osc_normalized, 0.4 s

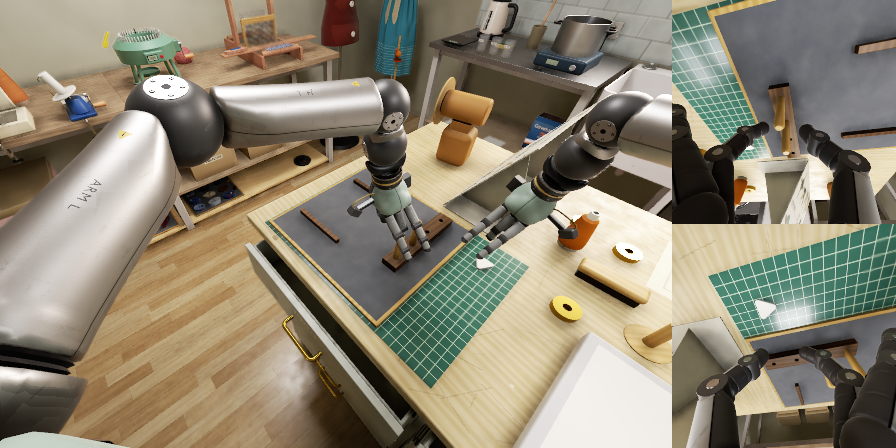R 639 -302 175, 16 14 -98, -65 76 0, 34, tips 0 -27 145, 23 102 129, 0 25 147, -23 101 131. L 622 -50 176, 12 -17 -98, 82 57 0, 34, tips 0 27 145, 23 -102 129, 0 -25 147, -23 -103 129. Base. Head 8 46. Camera 137 8 672, 68 10 -72, 14 -99 0

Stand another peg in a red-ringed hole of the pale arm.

[-0.001, 0.002, 0.001, 0.000, 0.000, 0.000, 0.46, 0.000, 0.000, 0.000, 0.000, 0.000, 0.000, 0.000, 0.000, 0.000, 0.000, 0.000, 0.000, 0.078, -0.191, 0.005, 0.000, 0.005, -0.041, 0.47, 0.000, 0.000, 0.000, 0.000, 0.000, 0.000, 0.000, 0.000, 0.000, 0.000, 0.000, 0.000, 0.000, 0.000, 0.000, 0.000, 0.000]
